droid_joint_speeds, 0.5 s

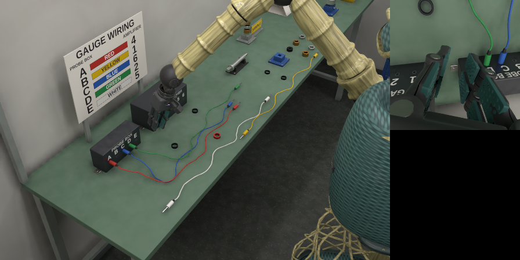R joints 139 7 14 96 -28 -30 70, 855 -152 126, 29 2 -96, 65 73 21, 26. Torso joints 589. Base. Camera 454 1111 1226, 15 -74 -65, -98 -19 0

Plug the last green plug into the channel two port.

[0.28, 0.02, -0.43, 0.48, 0.10, 0.47, 0.26, 0.43, 0.000, 0.000, 0.000, 0.000]
